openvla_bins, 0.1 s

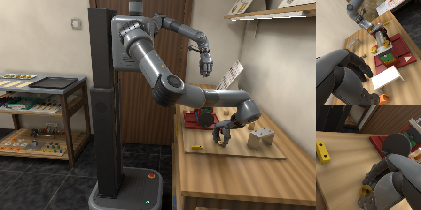R 291 173 962, -3 93 38, -45 -35 82, 22, tips 17 25 124, 25 64 125, 6 63 125, -13 40 67. L 298 -201 1347, -4 93 37, -21 -37 91, 35, tips 17 -21 123, 26 -72 124, 6 -72 124, -13 -40 67. Base. Camera 1283, 4 -93 -37

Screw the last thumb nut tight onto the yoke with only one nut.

128 128 128 128 128 128 10 130 135 124 128 124 126 128 124 126 128 128 128 128 128 128 128 128 128 93 128 128 128 128 128 128 128 128 128 128 128 128 128 128 128
